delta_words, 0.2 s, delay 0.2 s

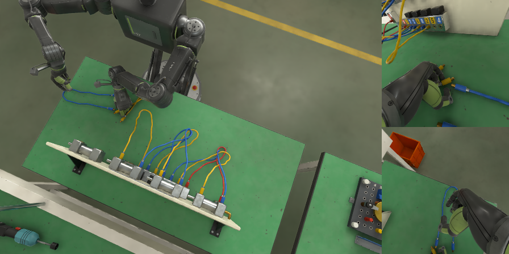R -590 1109 446, 33 76 -56, -77 56 31, 15, tips 17 26 107, 17 68 107, 7 43 74, -10 40 66, -22 39 59. L -386 1264 398, -34 92 -18, -46 1 89, 13, tips 17 -28 105, 17 -68 107, 6 -44 74, -10 -40 66, -22 -39 60. Base. Camera 2110, 0 97 24, 100 0 0

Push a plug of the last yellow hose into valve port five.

R down 1 tipaway 0 open 1t500499500i500501500m500500500r500500500l501500500 L left 1 down 2 away 1 tipaway 0 close 3t500497502i500504501m500500500r500500500l500500500 B500500500
